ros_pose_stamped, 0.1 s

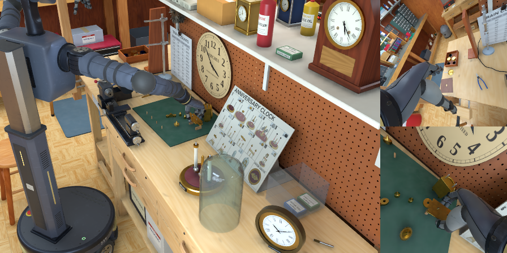R 410 -587 58, 2 -1 -100, 87 -50 2, 39, tips 15 19 124, 23 73 126, 6 74 125, -9 40 58, -21 40 53. L 540 175 456, 0 0 -100, -100 0 0, 96, tips 15 12 123, 21 -106 124, 4 -106 125, -13 -107 122, -28 -104 102. Base. Camera -1114 -1381 1111, 74 40 -54, 48 -88 0
right_pose: {position: {x: 0.4097, y: -0.5867, z: 0.0575}, orientation: {x: 0.865, y: 0.502, z: 0.004, w: 0.008}}
right_gripper: {position: 0.0393}
right_thumb: {thumb_x: 0.0150, thumb_y: 0.0192, thumb_z: 0.1244}
right_index: {index_x: 0.0234, index_y: 0.0733, index_z: 0.1257}
right_middle: {middle_x: 0.0065, middle_y: 0.0738, middle_z: 0.1253}
right_ring: {ring_x: -0.0095, ring_y: 0.0404, ring_z: 0.0579}
right_little: {little_x: -0.0212, little_y: 0.0401, little_z: 0.0526}
left_pose: {position: {x: 0.5404, y: 0.1753, z: 0.4564}, orientation: {x: 0.707, y: -0.707, z: 0.000, w: 0.000}}
left_gripper: {position: 0.0960}
left_thumb: {thumb_x: 0.0151, thumb_y: 0.0120, thumb_z: 0.1231}
left_index: {index_x: 0.0211, index_y: -0.1056, index_z: 0.1242}
left_middle: {middle_x: 0.0040, middle_y: -0.1062, middle_z: 0.1253}
left_ring: {ring_x: -0.0125, ring_y: -0.1069, ring_z: 0.1215}
left_little: {little_x: -0.0281, little_y: -0.1044, little_z: 0.1022}
base: {forward: 0.0000, left: 0.0000, turn_left: 0.000}

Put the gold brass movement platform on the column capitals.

right_pose: {position: {x: 0.4098, y: -0.5869, z: 0.0576}, orientation: {x: 0.865, y: 0.501, z: 0.004, w: 0.008}}
right_gripper: {position: 0.0249}
right_thumb: {thumb_x: 0.0159, thumb_y: 0.0310, thumb_z: 0.1224}
right_index: {index_x: 0.0228, index_y: 0.0673, index_z: 0.1246}
right_middle: {middle_x: 0.0063, middle_y: 0.0684, middle_z: 0.1240}
right_ring: {ring_x: -0.0105, ring_y: 0.0417, ring_z: 0.0567}
right_little: {little_x: -0.0212, little_y: 0.0412, little_z: 0.0513}
left_pose: {position: {x: 0.5406, y: 0.1755, z: 0.4563}, orientation: {x: 0.707, y: -0.707, z: 0.000, w: 0.000}}
